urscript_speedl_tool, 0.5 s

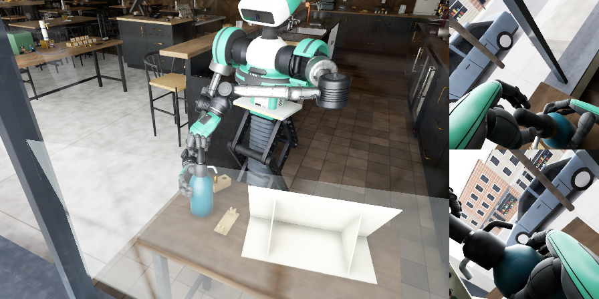R -80 676 866, 69 0 -73, -73 0 -69, 84, tips 15 -8 124, 21 90 126, 4 91 125, -13 90 122, -28 91 109. L -75 525 867, -1 100 1, 77 0 63, 31, tips 15 -24 125, 24 -70 126, 6 -70 126, -10 -41 63, -22 -39 58. Base. Camera 802, 1 52 86, 100 -2 0

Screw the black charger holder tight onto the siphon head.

speedl(in_tool([0.000, 0.000, 0.000, 0.00, 0.00, 0.00]), a=5) # right
rq_move(72) # right
set_thumb([0.000, 0.000, 0.000]) # right
set_index([0.000, 0.000, 0.000]) # right
set_middle([0.000, 0.000, 0.000]) # right
set_ring([0.000, 0.000, 0.000]) # right
set_little([0.000, 0.000, 0.000]) # right
speedl(in_tool([0.000, 0.001, -0.003, 0.01, 0.01, -0.66]), a=5) # left
rq_move(232) # left
set_thumb([0.000, -0.014, 0.000]) # left
set_index([0.000, 0.011, -0.001]) # left
set_middle([0.002, 0.011, -0.001]) # left
set_ring([0.000, 0.002, 0.004]) # left
set_little([0.000, 0.000, 0.002]) # left
set_base([0.000, 0.000, 0.000])
